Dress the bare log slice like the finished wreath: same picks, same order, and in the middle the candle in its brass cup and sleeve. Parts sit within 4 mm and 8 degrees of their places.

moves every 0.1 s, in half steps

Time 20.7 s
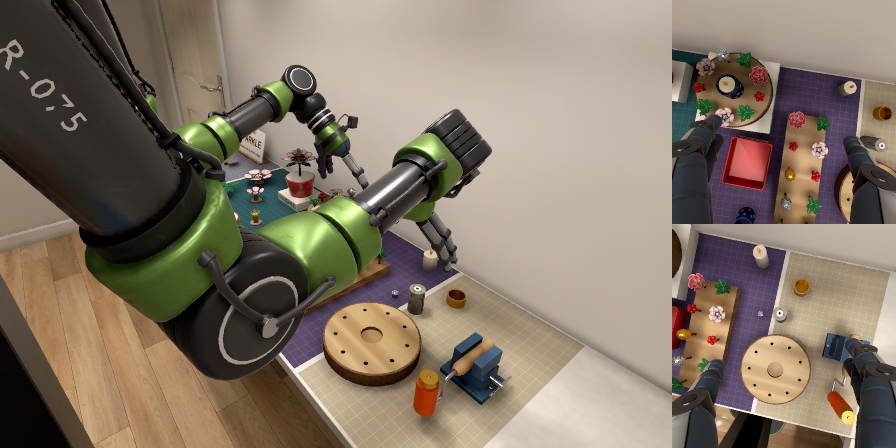C531 R530600396516596524582500443126t500425646i512574647m488574647e476554309 L503599465528593524565500424126t500575645i512426647m488426647e422559398

R500498498 L500498498
B499503500
B497510500
B494521500
B490531499
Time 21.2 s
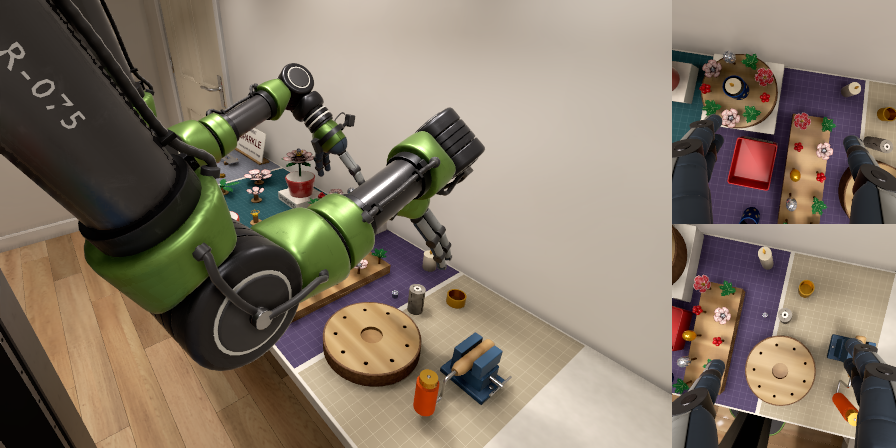C531 R527600399516596524582501443126t500425646i512574647m488574647e473554313 L500598468527593524565501424126t500575645i512426647m488426647e419559402

B487540499
B485547499
B484553500
B483557499
R500500498 B482558499
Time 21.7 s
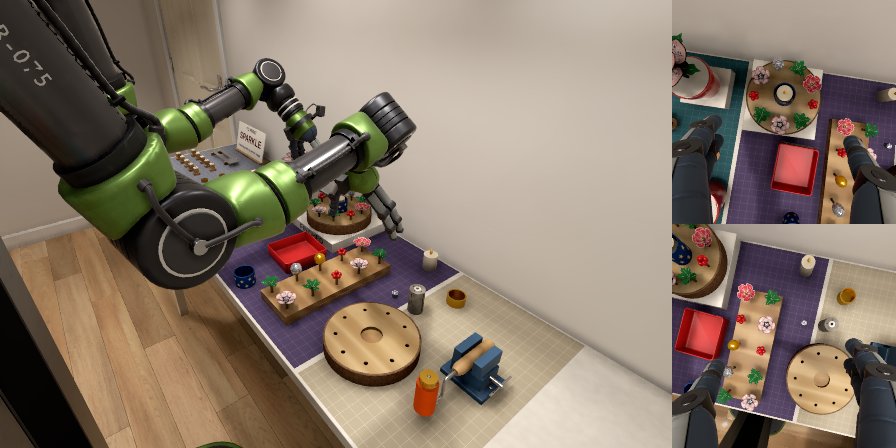C531 R510600420516596523582500443126t500425646i512574647m488574647e456554334 L483599489528593524565500424126t500575645i512426647m488426647e402559423

B482558499
L497498496 B482556499
B484553499
B485547499
B488540500
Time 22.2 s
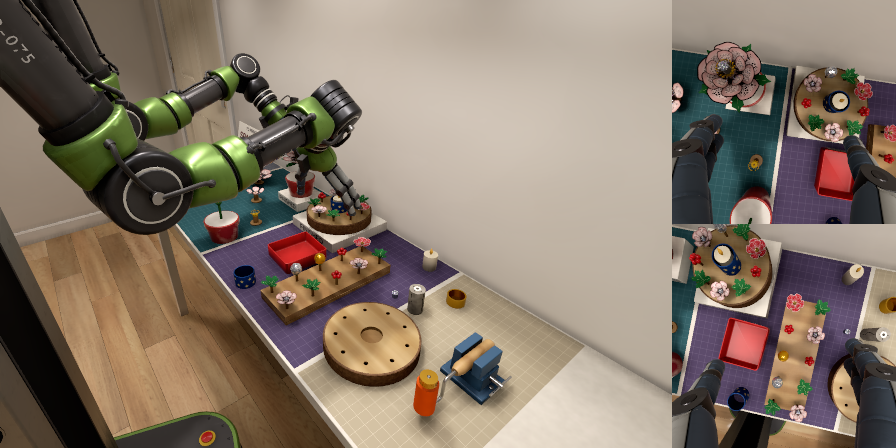C531 R490600447517596523582500442126t500425646i512574647m488574647e437554358 L463599516528593523565500424126t500575645i512426647m488426647e384559448

B490531500
B493522500
B496512499
hold
hold
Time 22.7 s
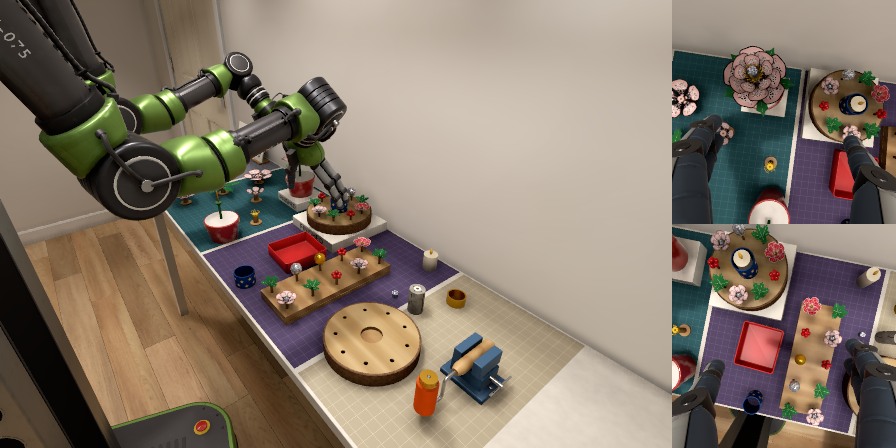C531 R485600453517596523582500442126t500425646i512574647m488574647e431554367 L459599522528593523565500424126t500575645i512426647m488426647e377559456

hold
hold
hold
hold
hold
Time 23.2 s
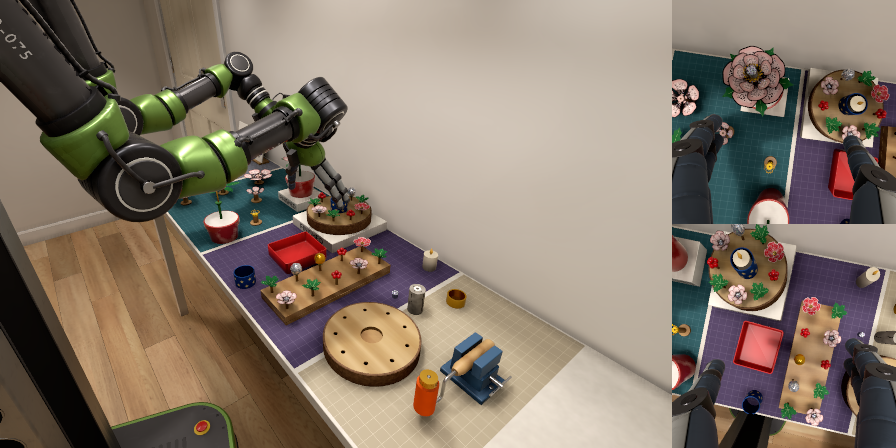C531 R485600453517596523582500442126t500425646i512574647m488574647e431554367 L459599522528593523565500424126t500575645i512426647m488426647e377559456

hold
hold
hold
hold
Re502506502 Le502506502
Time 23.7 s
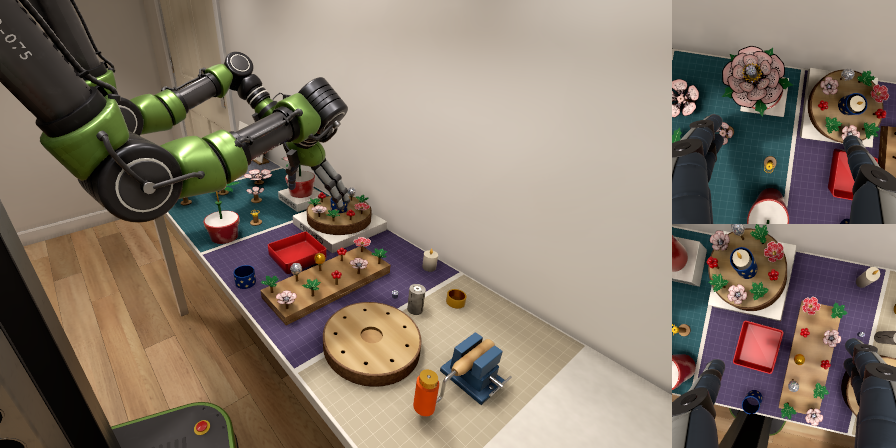C531 R485600453517596523582500442126t500425646i512574647m488574647e431554367 L459599522528593524565500424126t500575645i512426647m488426647e377559456

R498496498e502512502 L498496498e503512504
Re503518504 L498496498e503520504
Re505524503 Le505524505
Re505528505 Le505530507
Re505534505 Le507536507
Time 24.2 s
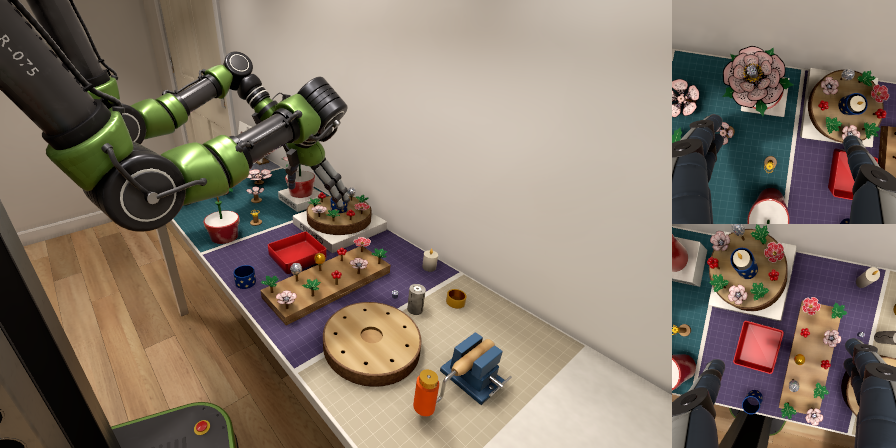C531 R485600453517596523582500442126t500425646i512574647m488574647e431557367 L459599522528593523565500424126t500575645i512426647m488426647e378563457

Re507538507 Le508540509
Re507542507 Le510544511
Re508546509 Le510548513
Re510548511 Le512552514
Re512550510 Le513552516
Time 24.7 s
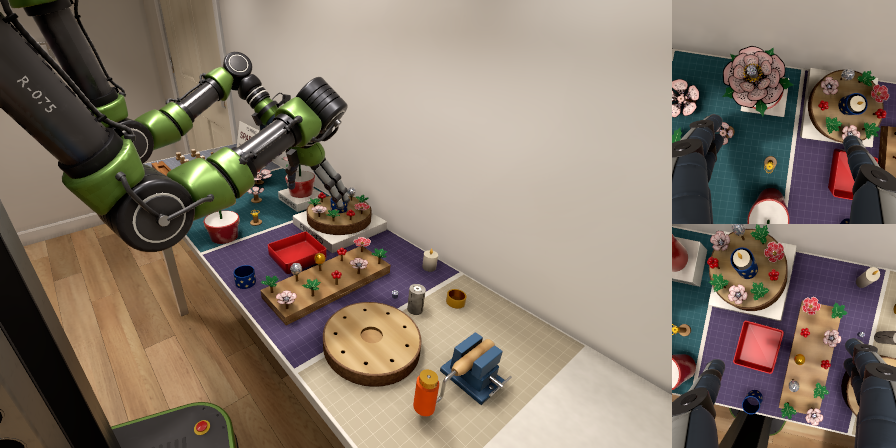C531 R485600453517596523582500442126t500425646i512574647m488574647e432566368 L459599522528593524565500424126t500575645i512426647m488426647e379572458

Re512550512 Le515552516
Re512548512 Le515552518
Re512548514 Le515552518
Re514548514 Le517552519
Re515548516 Le518552521
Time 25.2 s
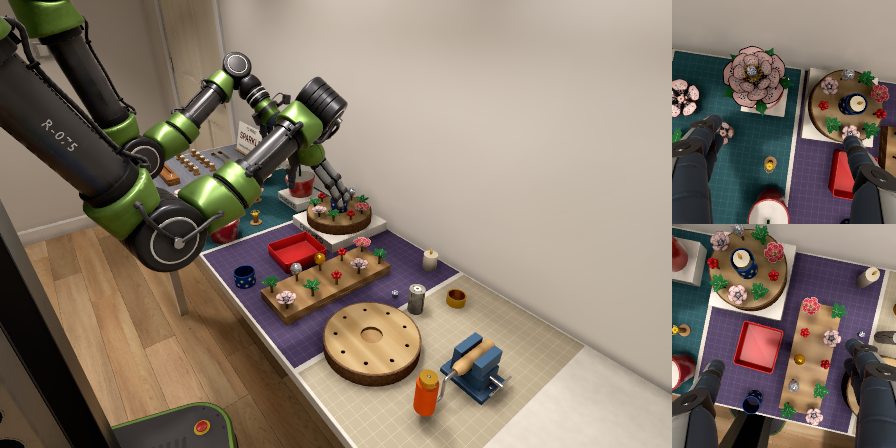C531 R485600453517596523582500442126t500425646i512574647m488574647e434576370 L459599522528593524565500424126t500575645i512426647m488426647e382582461

Re515548516 Le520550523
Re517546515 Le520550523
Re517546517 Le520548523
Re517544517 Le520548525
Re517540517 Le520544523
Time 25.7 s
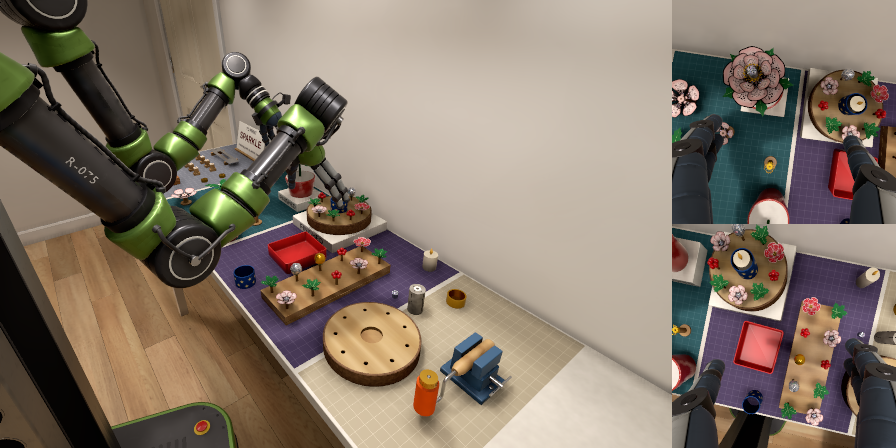C531 R485600453517596523582500442126t500425646i512574647m488574647e437585373 L459599522528593524565500424126t500575645i512426647m488426647e385592466

Re515536516 Le518538521
R500500498e512528514 Le515532518
Re510524511 Le513526516
L500500498
Re507514507 Le508514509
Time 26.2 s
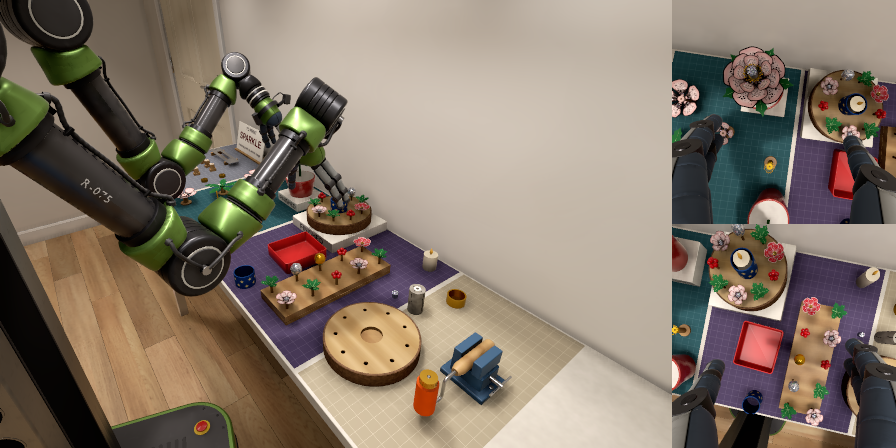C531 R485600453517596523582500442126t500425646i512574647m488574647e439591376 L459599522528593523565500424126t500575645i512426647m488426647e388599469

hold
L497500496
hold
hold
R509504492500508502500t500502500i500498500m500498500 L495490505505498495500
R522508486500516502500t500511500i500489500m500489500 L490478514511496490500
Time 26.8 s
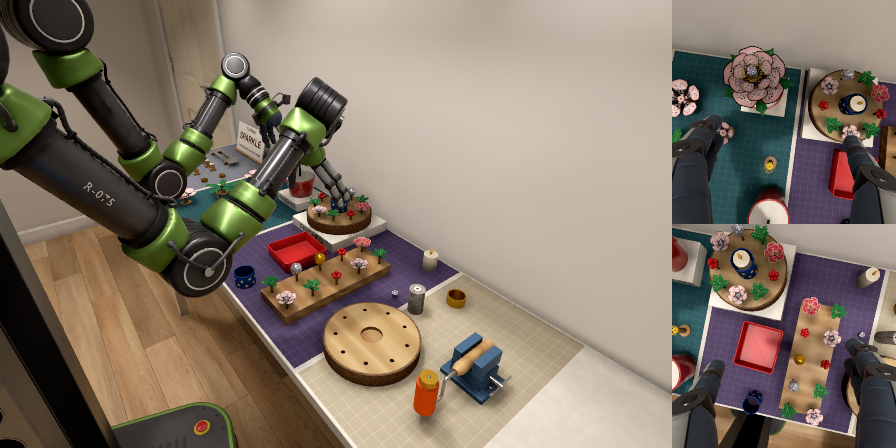C531 R486600453517596523581500442126t500426646i512573647m488573647e440592376 L459598522528593524565500424126t500575645i512426647m488426647e388600470

R543516479499526504500t500512500i500488500m500488500 L484462525519494481500
R558520472499536506500t500511499i500489499m500489499 L479450534526490473500
R570524468499544508500t500510499i500490499m500490499 L477440542531488468500
R577526465499548508500t500511500i500489500m500489500 L473434545533488466500
R579526465499550508500t500512500i500488500m500488500 L473434547533488466500
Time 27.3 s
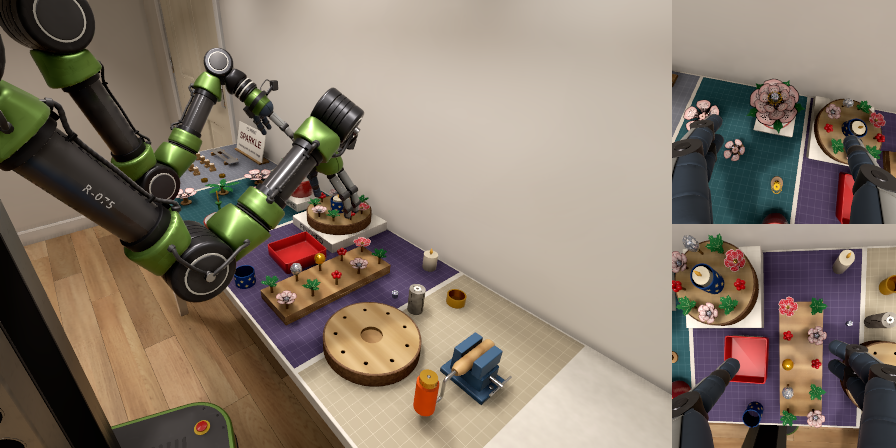C531 R497604448517597518565503424093t500444645i512554646m488554646e442592373 L455589530541582541569501428126t500575645i512426647m488426647e384601467

R581526462499550508500t500512500i500488500m500488500 L475438545531488467500
R581528462499552508500t500512500i500488500m500488500 L480448536526490473500
R581528462500552510500t500512500i500488500m500488500 L484460525521492480500
R581528462499552508500t500512500i500488500m500488500 L490474514
R581528462499550508500t500509499i500493499m500493499 L495486507507498493500
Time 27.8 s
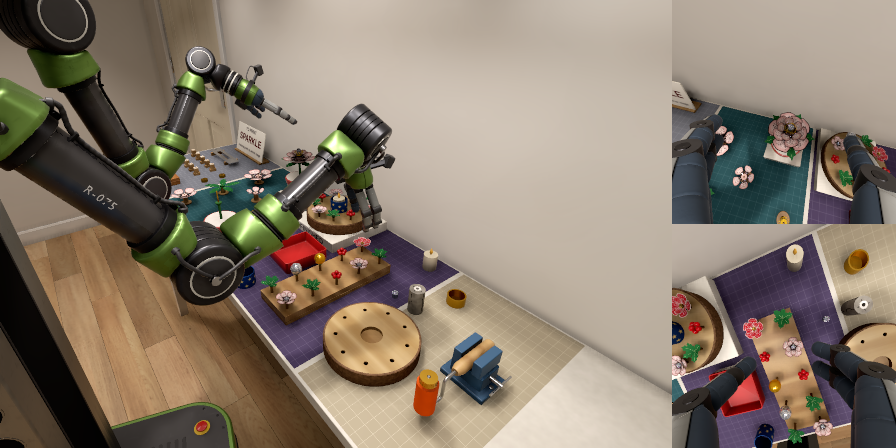C531 R513610441515598512534506406056t500463646i512536647m488536647e447591371 L452579537551566556574500433126t500575645i512426647m488426647e379602464

R581528462499550508500t500502500i500498500m500498500
R583528462499552508500t500507499i500494500m500494500 L498498498
R581528462499552508500t500518496i500486498m500486498
R583526462499552508500t500504500i500497500m500497500
R581526464499550508500t500494502i500504501m500504501
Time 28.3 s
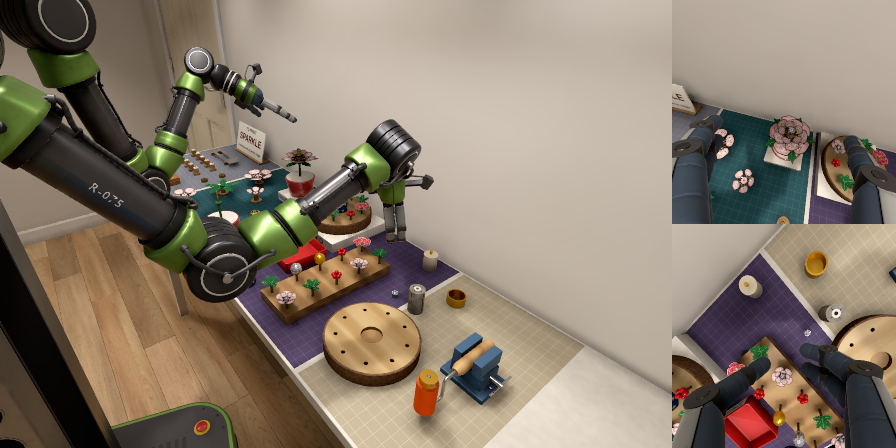C531 R530616434512599506499506400030t500477643i512525645m488525645e453588370 L452578538552564557574500433126t500575645i512426647m488426647e379603464

R581528462499550508500t500490502
R581526464499550508500
R581526462499552508500
R581526464499552508500
R577526465499552508500
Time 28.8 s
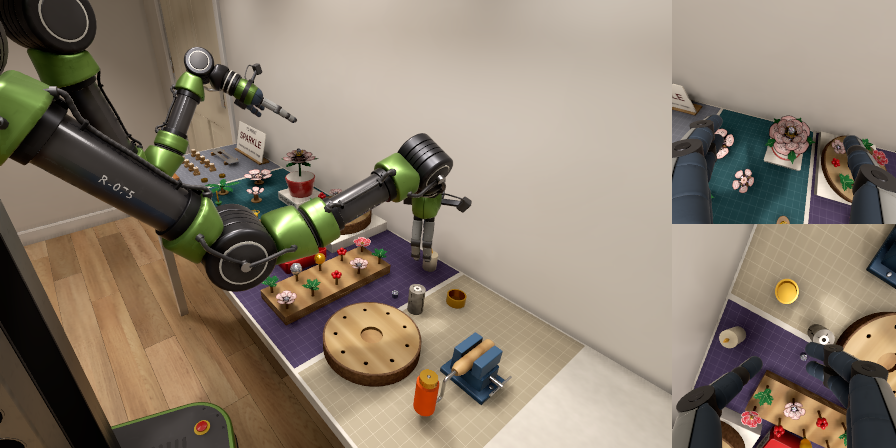C531 R545621428507600502468504405046t500468645i512531647m488531647e461583370 L452579538552564557574500433126t500575645i512426647m488426647e379603464

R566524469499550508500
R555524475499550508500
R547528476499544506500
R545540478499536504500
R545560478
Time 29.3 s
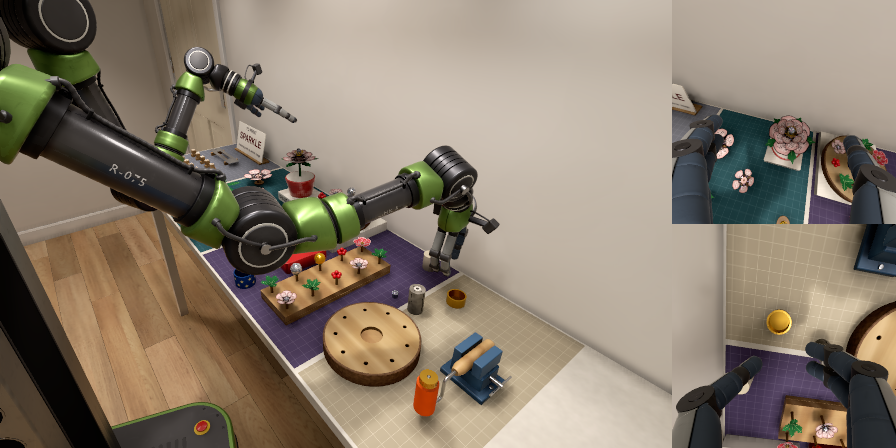C531 R558628422500600500437500423047t500468645i512531647m488531647e468576371 L452579538552564557574500433126t500575645i512426647m488426647e379603464

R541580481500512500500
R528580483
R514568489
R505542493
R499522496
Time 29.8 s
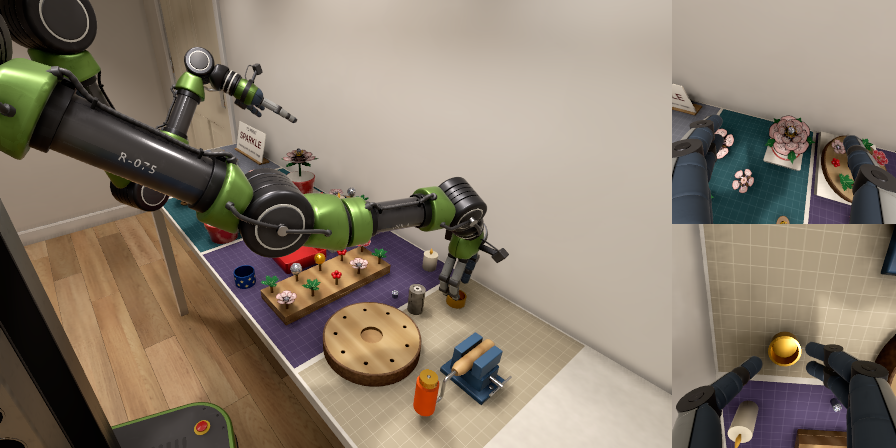C531 R564642420500600500433500426047t500468645i512531647m488531647e474570372 L452579538552564557574500433126t500575645i512426647m488426647e379603464

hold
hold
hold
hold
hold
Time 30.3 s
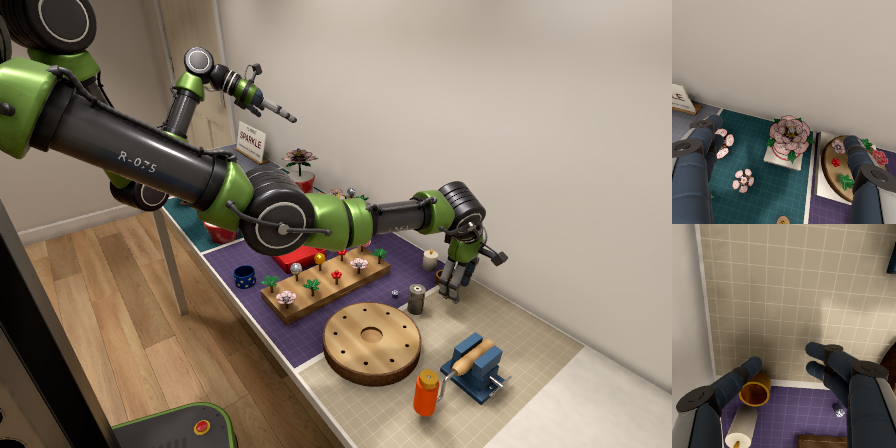C531 R564643420500600500433500426047t500468645i512531647m488531647e474569372 L452579538552564557574500433126t500575645i512426647m488426647e379603464

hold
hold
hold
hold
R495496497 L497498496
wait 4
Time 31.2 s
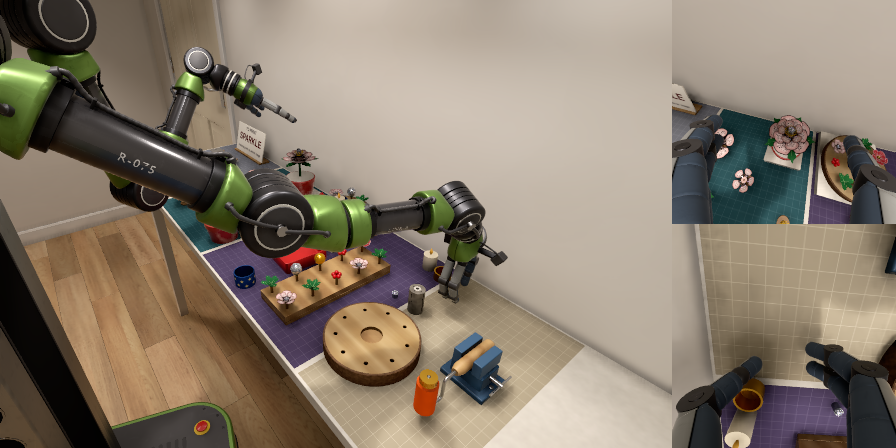C531 R564643419500600500433500426047t500468645i512531647m488531647e474570372 L452579537552564557574500433126t500575645i512426647m488426647e379603464

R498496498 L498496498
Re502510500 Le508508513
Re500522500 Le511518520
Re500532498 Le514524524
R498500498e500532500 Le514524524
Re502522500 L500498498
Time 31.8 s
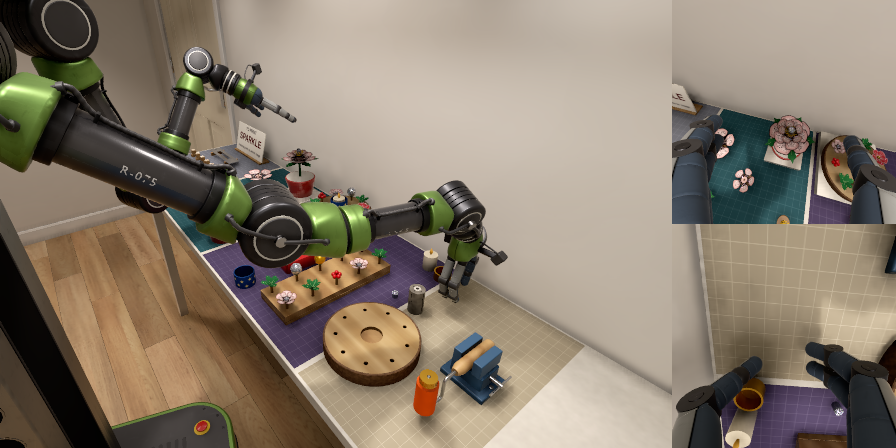C531 R564642419500600500433500426047t500468645i512531647m488531647e473575371 L451578538552564557574500433126t500575645i512426647m488426647e380606467

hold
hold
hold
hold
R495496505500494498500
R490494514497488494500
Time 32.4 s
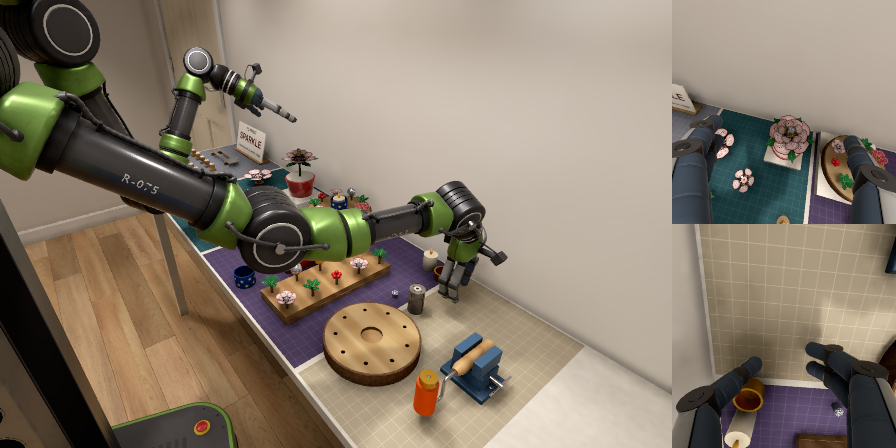C531 R564643420501600500433500426047t500468645i512531647m488531647e473577371 L452578537552564557574500433126t500575645i512426647m488426647e381607468

R485494529494480491500
R481492542492472487500
R478492552489468484500
R480492562489464484500
R483494568489466484500 L498498498
